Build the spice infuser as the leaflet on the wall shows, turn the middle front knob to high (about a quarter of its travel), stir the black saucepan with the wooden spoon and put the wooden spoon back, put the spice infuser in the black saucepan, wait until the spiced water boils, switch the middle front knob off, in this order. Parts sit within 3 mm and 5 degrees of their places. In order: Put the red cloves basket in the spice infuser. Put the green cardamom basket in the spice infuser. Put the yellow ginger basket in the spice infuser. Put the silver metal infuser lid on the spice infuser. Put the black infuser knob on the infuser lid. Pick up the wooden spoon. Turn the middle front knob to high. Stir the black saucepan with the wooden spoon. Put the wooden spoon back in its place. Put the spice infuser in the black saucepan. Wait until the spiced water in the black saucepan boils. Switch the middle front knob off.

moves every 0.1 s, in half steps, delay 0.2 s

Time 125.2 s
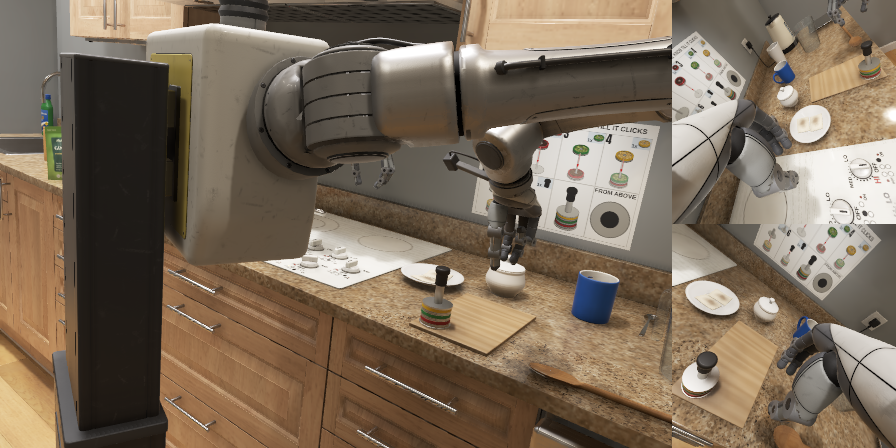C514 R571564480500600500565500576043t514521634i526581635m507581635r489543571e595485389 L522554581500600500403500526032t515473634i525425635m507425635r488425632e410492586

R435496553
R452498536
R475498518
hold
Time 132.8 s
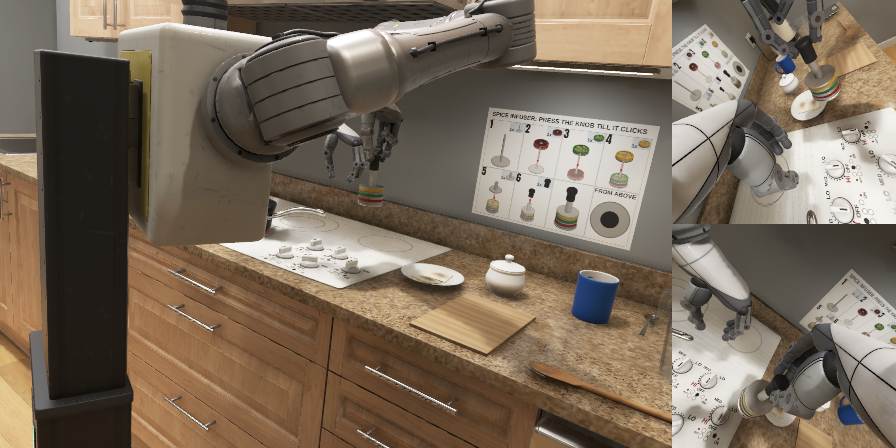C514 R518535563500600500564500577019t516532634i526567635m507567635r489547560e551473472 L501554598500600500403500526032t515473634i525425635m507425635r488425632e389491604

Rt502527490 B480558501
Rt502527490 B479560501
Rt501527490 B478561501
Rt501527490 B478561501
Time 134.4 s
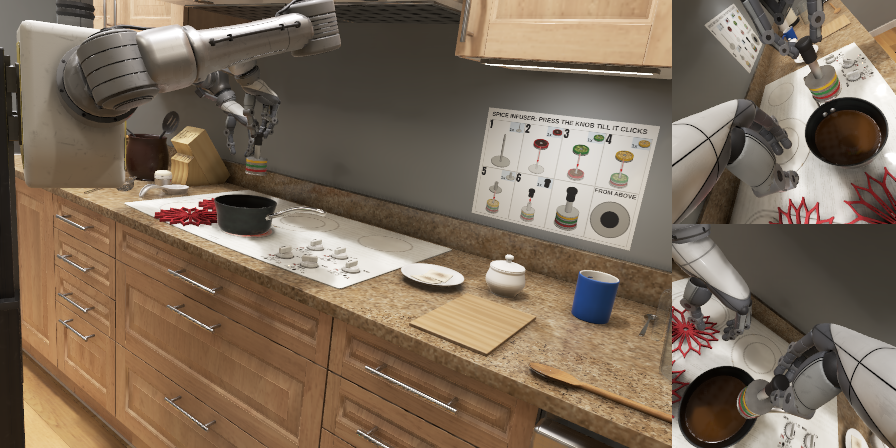C514 R445535624500600500563500577019t516532634i526567635m507567635r489547560e479473533 L427554659500600500403500525032t515473634i525425635m507425635r488425632e317492664

Rt501527490 B497508500
Rt501527490
Rt501527490
Rt501527490
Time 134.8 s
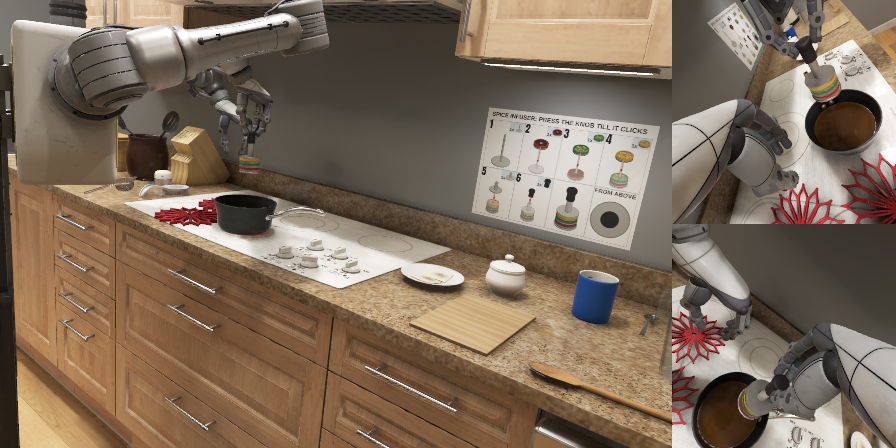C514 R441535627500600500563500577019t516532634i526567635m507567635r489547560e476473536 L424554662500600500403500525032t515473634i525425635m507425635r488425632e313492667

Rt501527490
Rt501527490
Rt501527490
Rt501527490
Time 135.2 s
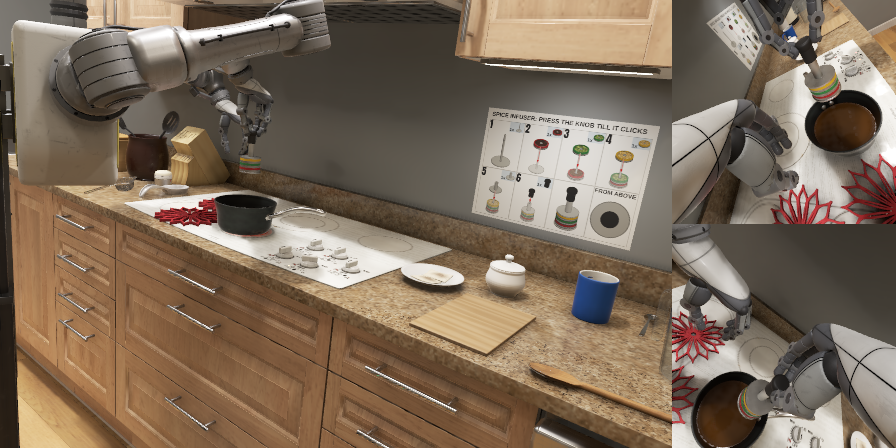C514 R441535627500600500563500577019t516532634i526567635m507567635r489547560e476473536 L424554662500600500403500525032t515473634i525425635m507425635r488425632e313492667

Rt501527490
Rt501527490
Rt501527490
Rt501527490
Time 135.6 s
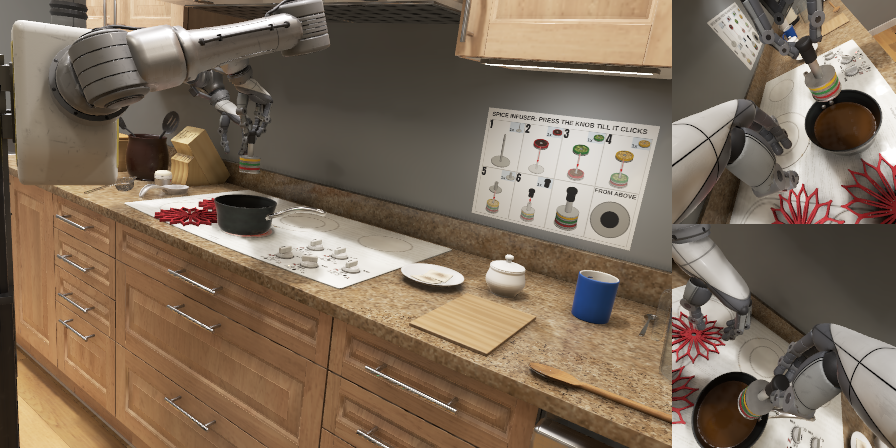C514 R442535627500600500563500577019t516532634i526567635m507567635r489547560e476473536 L424554662500600500403500525032t515473634i525425635m507425635r488425632e313492667

R497506499t501527490
R496524501t501527490
R498540505t501527490
R499552509t501527490
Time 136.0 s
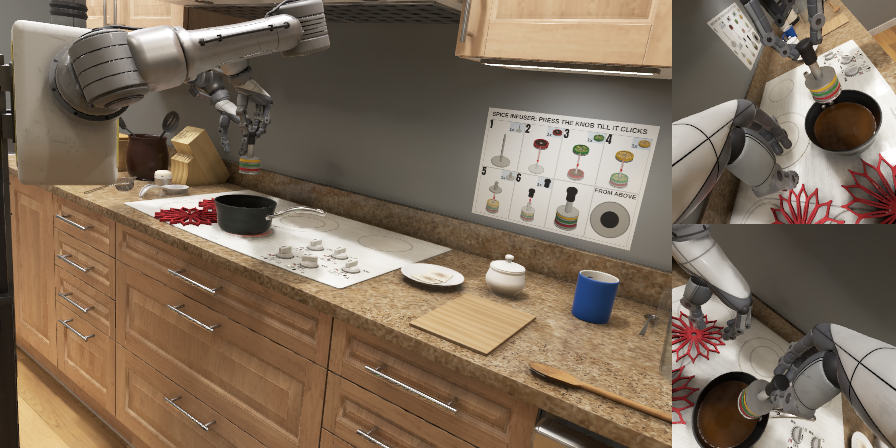C514 R441538627500600500563500577019t516532634i526567635m507567635r489547560e476475537 L424554662500600500403500525032t515473634i525425635m507425635r488425632e313492667

R497552510t501527490
R496542506t501527490
R496526501t501527490
Rt501527490
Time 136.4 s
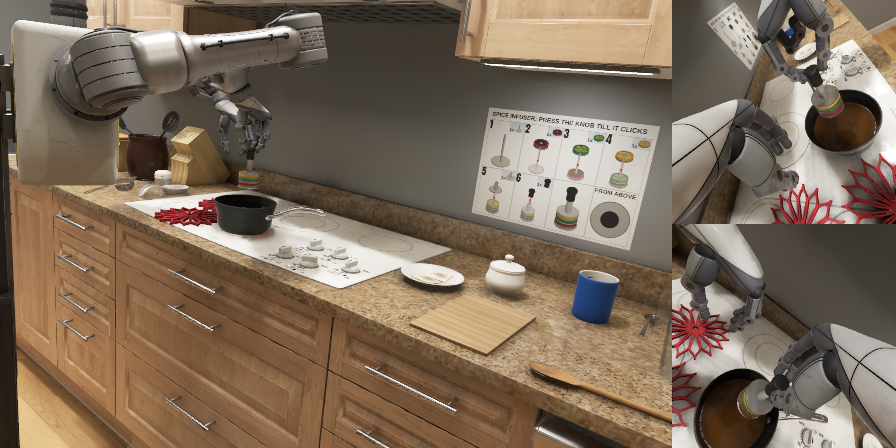C514 R441549630500600499563500577019t516532634i526567635m507567635r489547560e475481540 L424554662500600500403500525032t515473634i525425635m507425635r488425632e313492667

Rt501527490
Rt500527490
Rt500527490
Rt500527490
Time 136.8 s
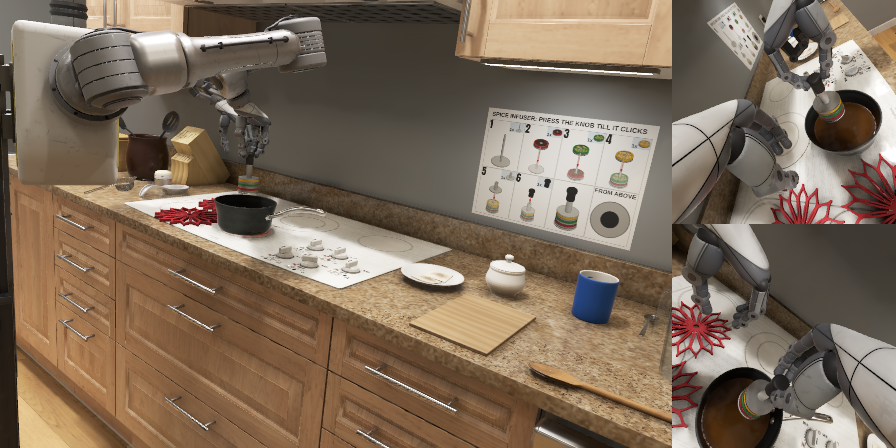C514 R441550630500600500563500577019t516532634i526567635m507567635r489547560e475482540 L424554662500600500403500525032t515473634i525425635m507425635r488425632e313492667

Rt500527490
R499498496t500527490
R499500496t500527490
R497518493t500527490
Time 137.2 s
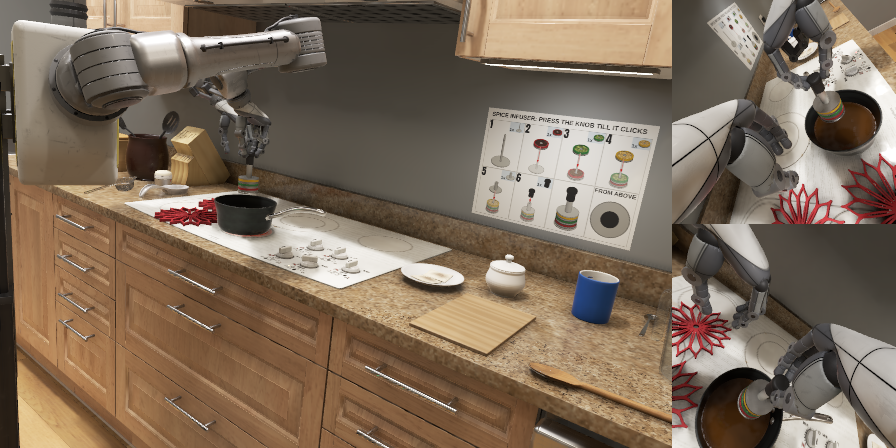C514 R441550630500600500563500577019t516532634i526567635m507567635r489547560e475482540 L424554662500600500403500525032t515473634i525425635m507425635r488425632e313492667

R496540491t500527490
R496556491t500527490
R498560494t500527490
R499552496t500527490
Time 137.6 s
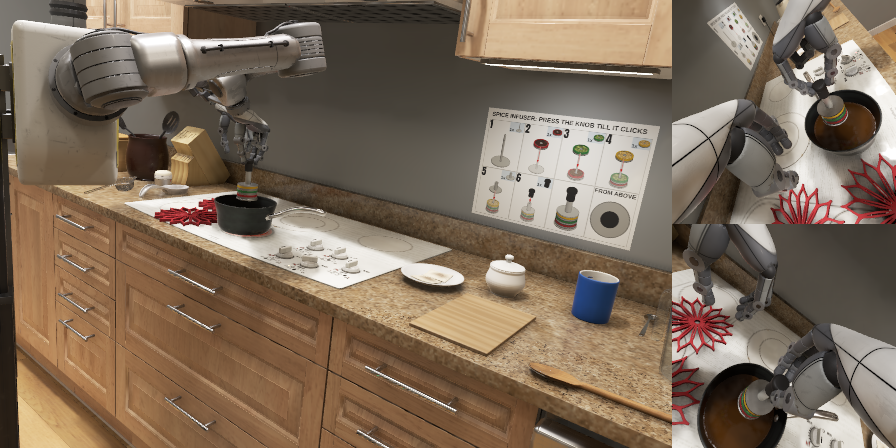C514 R441558629500600500563500577019t516532634i526567635m507567635r489547560e475486541 L424554662500600500403500525032t515473634i525425635m507425635r488425632e313492667

R499540496t500527490
R499530496t500527490
R499526496t500527490
R499524496t500527490
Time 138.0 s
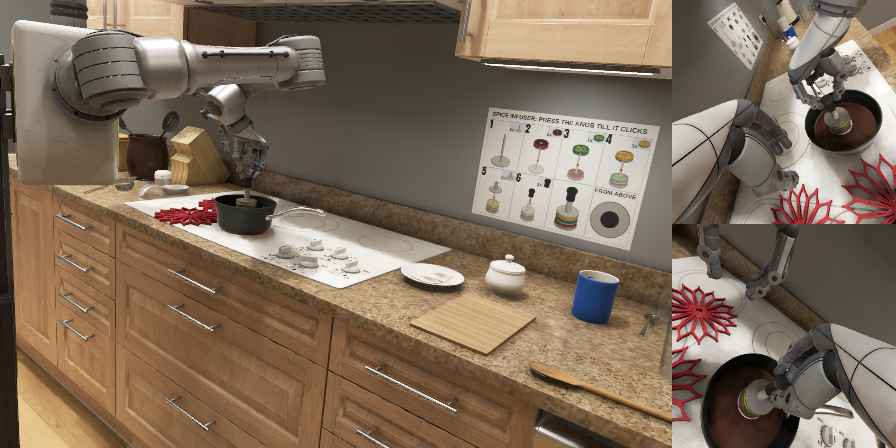C514 R440569629500600500563500577019t516532634i526567635m507567635r489547560e475491543 L424554662500600500403500525032t515473634i525425635m507425635r488425632e313492667

R499524496t500527490
R499524496t500527490
R499524496t500522493i498489496m499489496
R499516498t500508498i499496499m500496499
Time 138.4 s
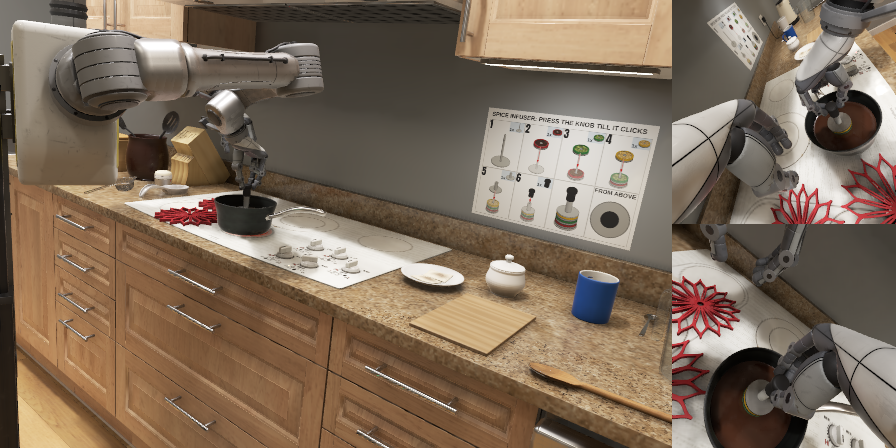C514 R440575629500600500563500577019t516532634i526567635m507567635r489547560e475495543 L424554662500600500403500525032t515473634i525425635m507425635r488425632e313492667

Rt500499500i500501500m501500500
R499500496501500502500m500501500
Ri500501500
Rt500500499i500501500m500501500
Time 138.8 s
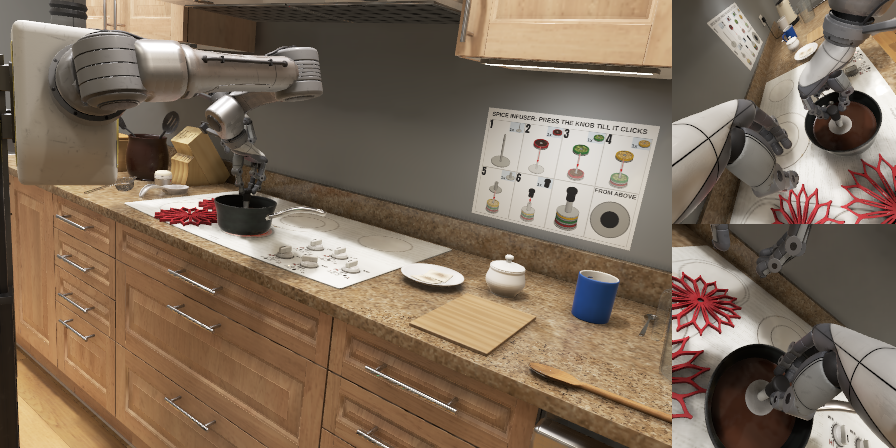C514 R440576629500600500563500577022t515530634i526569635m507569635r489547560e475496544 L424554662500600500403500525032t515473634i525425635m507425635r488425632e313492667

Rt500498500i500503500m500503500
Rt499494500i500507500m500507500r500499503
Rt499492500i500509500m500510499r500497506
Rt499495500m500507500r500497507
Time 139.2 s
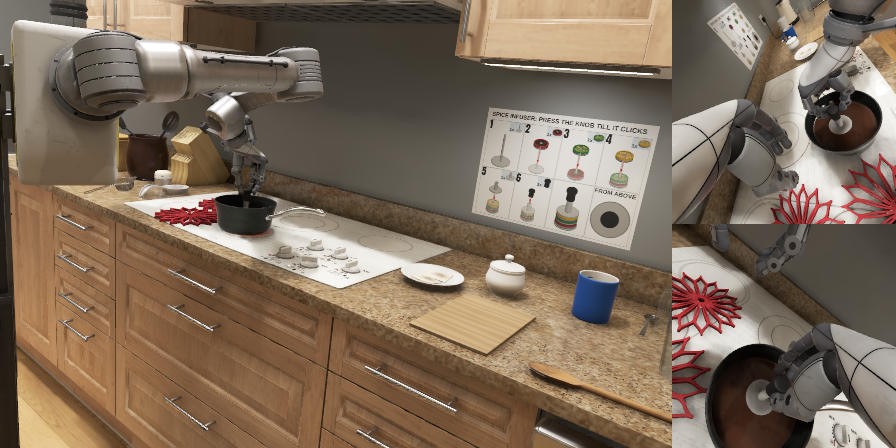C514 R440577629499600500563500577029t515528634i526572635m507572635r489547561e475496543 L424554662500600500403500525032t515473634i525425635m507425635r488425632e313492667

Ri500503500m500503500r500498506
R503486492502502499500t500499500i500502500m500501500r500500504
R511464483502506499500t499495500i500505500m500504500r500500503
R524460463500512500500i500506500m500505500
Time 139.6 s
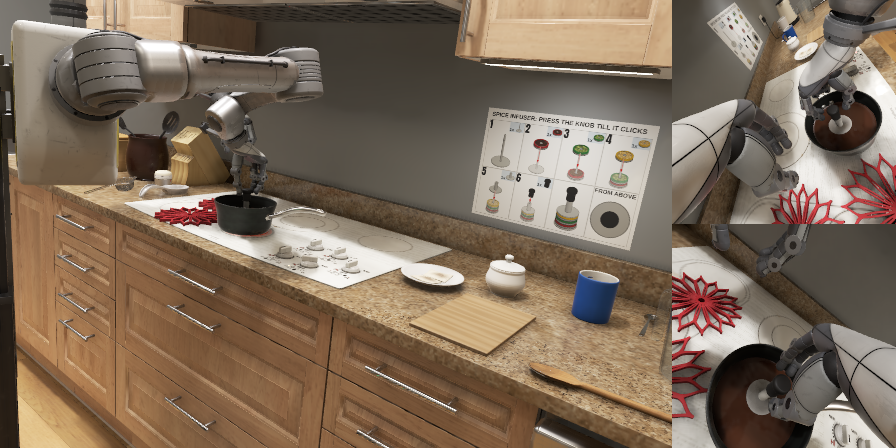C514 R441576629500600500564500577041t514522634i526579635m507579635r489543569e475496543 L424554662500600500403500525032t515473634i525425635m507425635r488425632e313492667

R544478436500522500500t499496500i500504500
R560500417498530501500e539496451
R565510413498532501500e540508448
R565512413497532499500
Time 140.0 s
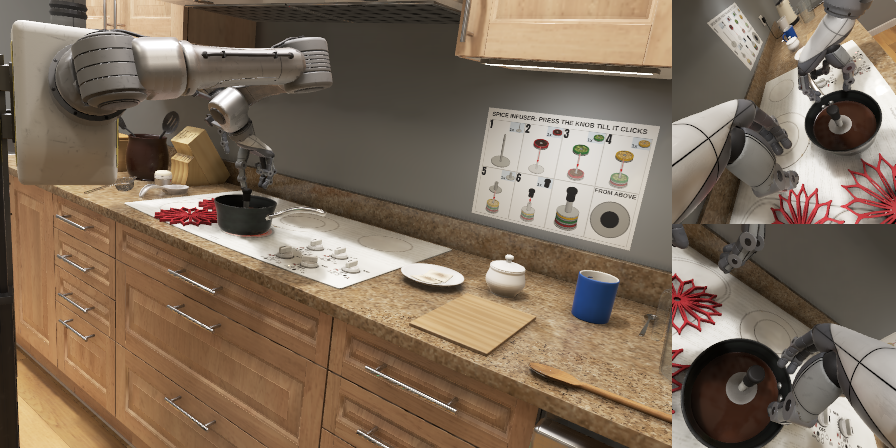C514 R449571617499600501575500567051t513518634i526584635m507584635r489543571e482491535 L424554662500600500403500525032t515473634i525425635m507425635r488425632e313492667

R565514411497534499500
R563516412497534499500
R563514412499532498500
R565514411500532500500
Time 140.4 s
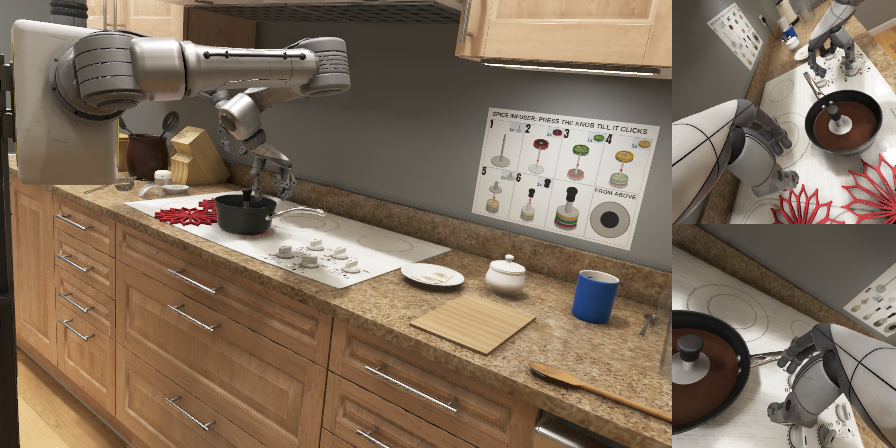C514 R463574599500600501588500547051t513517634i526584635m507584635r489543571e490492522 L424554662500600500403500525032t515473634i525425635m507425635r488425632e313491667

R566514410498534501500
R567514412497534499500
R565514413497532499500
R562518414497532499500
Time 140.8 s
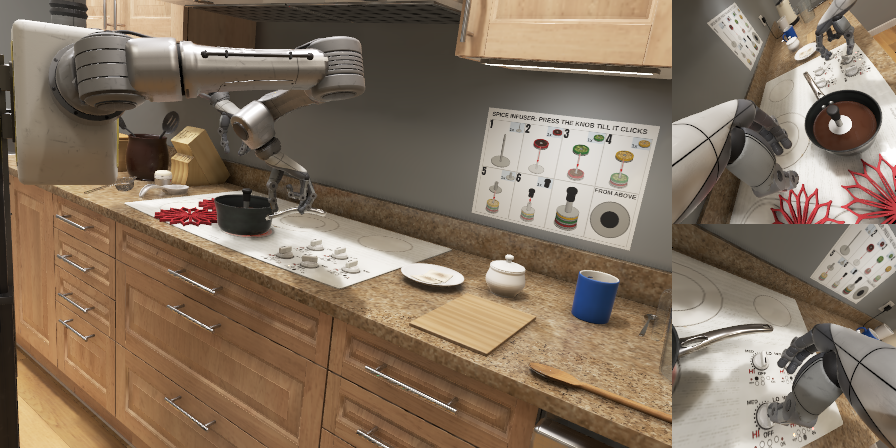C514 R477577581500600501597500524051t513517634i526584635m507584635r489543571e496493507 L424554662500600500403500525032t515473634i525425635m507425635r488425632e313491667

R558524418498530501500
R546530435500524500500
R528538461499514498500
R511532483497506499500
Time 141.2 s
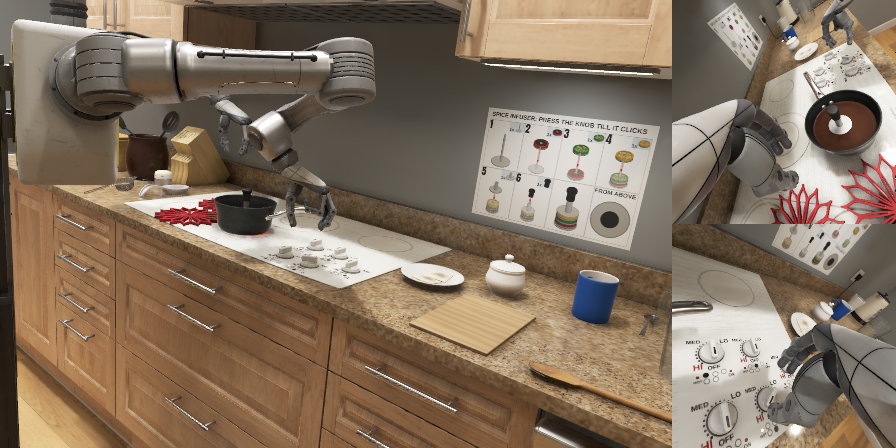C514 R489582565500600501600500503051t513517634i526584635m507584635r489543571e500495494 L424554662500600500403500525032t515473634i525425635m507425635r488425632e313491667

R500514496
R499502498
hold
hold
